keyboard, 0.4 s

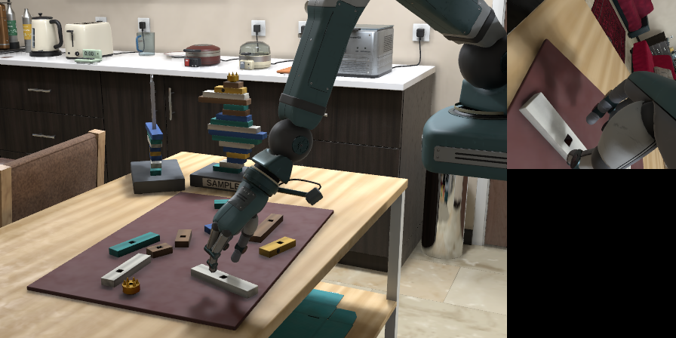R -53 471 1078, -24 95 21, -67 0 -74, 24, tips 15 20 124, 15 74 125, 6 44 74. Base. Camera 526, 0 27 96, 100 1 0

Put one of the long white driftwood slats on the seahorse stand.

> d1 s1 x1
